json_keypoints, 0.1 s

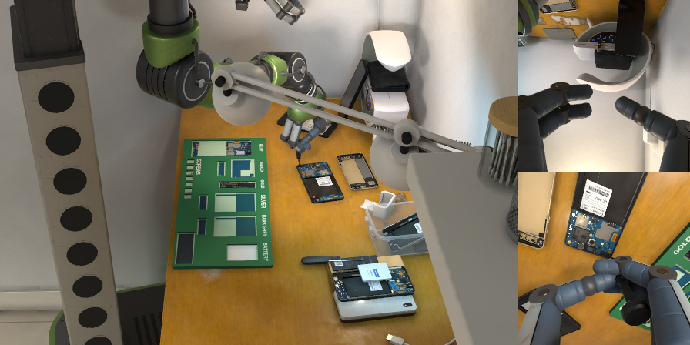R 397 -2 53, -2 1 -100, -93 -36 2, 0, tips 0 4 125, 12 -2 128, -12 3 128. L 438 165 303, 71 -29 -64, 35 94 -4, 24, tips 0 21 130, 12 -20 130, -12 -20 130. Base. Camera -116 -1398 1054, 23 78 -58, 96 -28 0
{"right": {"points": [399.7, -3.0, 173.2, 406.3, 1.7, 53.1, 387.7, -5.5, 53.4], "thumb": [0.0, 4.2, 124.8], "index": [11.5, -1.9, 128.2], "middle": [-11.5, 2.9, 127.9]}, "left": {"points": [352.7, 200.2, 379.0, 445.9, 185.4, 301.7, 430.5, 144.7, 303.3], "thumb": [0.0, 20.9, 129.5], "index": [11.5, -19.8, 130.3], "middle": [-11.5, -19.7, 130.3]}, "base": [0.0, 0.0, 0.000]}

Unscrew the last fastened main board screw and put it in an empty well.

{"right": {"points": [399.8, -4.9, 172.7, 406.9, -1.2, 52.6, 387.4, -5.8, 53.0], "thumb": [0.0, 18.0, 112.1], "index": [11.5, -15.9, 118.4], "middle": [-11.5, -8.7, 120.2]}, "left": {"points": [352.5, 200.1, 379.1, 445.7, 185.5, 301.8, 430.3, 144.4, 303.4], "thumb": [0.0, 21.2, 129.6], "index": [11.5, -19.5, 130.5], "middle": [-11.5, -20.0, 130.5]}, "base": [-0.1, 0.0, 0.000]}
